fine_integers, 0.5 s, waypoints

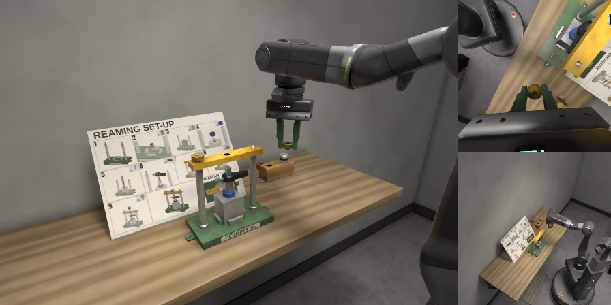R 369 299 214, 0 0 -100, 17 99 0, 28. Base. Camera -289 275 435, 90 26 -35, 26 -96 -4
36865,29943,21407,2629,31282,-32,2836,0,0,0

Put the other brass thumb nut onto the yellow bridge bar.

34303,36459,26840,-8571,30223,62,33,9,-5,-1
